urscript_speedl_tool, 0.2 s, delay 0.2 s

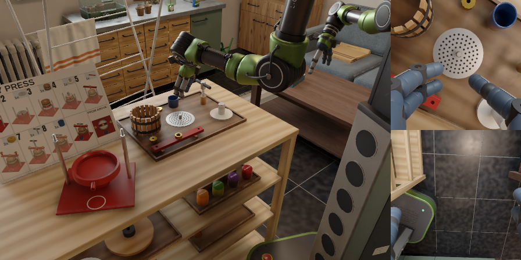R 557 574 1347, -3 100 4, 71 -1 70, 126, tips 0 -75 146, 12 74 147, -12 74 147. L -48 570 1094, -21 97 16, 49 -4 87, 29, tips 0 24 145, 12 -23 147, -12 -23 147. Base. Camera 718, 0 56 83, 100 0 0

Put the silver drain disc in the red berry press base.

speedl(in_tool([0.000, 0.000, 0.000, 0.00, 0.00, 0.00]), a=5) # right
rq_move(0) # right
set_thumb([0.000, 0.000, 0.000]) # right
set_index([0.000, 0.000, 0.000]) # right
set_middle([0.000, 0.000, 0.000]) # right
speedl(in_tool([0.000, 0.003, 0.045, 0.11, -0.09, 0.00]), a=5) # left
rq_move(195) # left
set_thumb([0.000, 0.000, 0.000]) # left
set_index([0.000, 0.000, 0.000]) # left
set_middle([0.000, 0.000, 0.000]) # left
set_base([0.000, 0.000, 0.00])
